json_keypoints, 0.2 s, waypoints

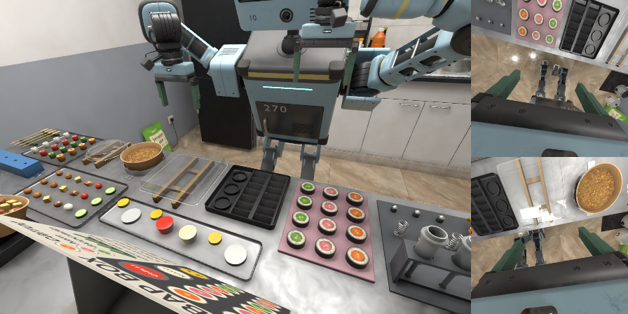R 405 -293 1045, 0 0 -100, 0 -100 0, 110. L 349 111 1127, 0 0 -100, 0 -100 0, 110. Base. Camera 967 135 1273, -77 -34 -54, -37 93 -5
{"right": {"points": [404.9, -292.8, 1164.9, 405.0, -227.7, 1045.0, 405.0, -357.7, 1044.9]}, "left": {"points": [348.8, 111.2, 1246.7, 348.7, 46.0, 1126.8, 348.5, 176.0, 1126.6]}, "base": [0.0, 0.0, 0.000]}

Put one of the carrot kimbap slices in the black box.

{"right": {"points": [404.1, -291.7, 1165.5, 404.2, -226.7, 1045.5, 404.2, -356.7, 1045.5]}, "left": {"points": [347.8, 112.4, 1246.9, 347.8, 47.1, 1127.0, 347.6, 177.1, 1126.7]}, "base": [10.5, -21.0, -0.018]}
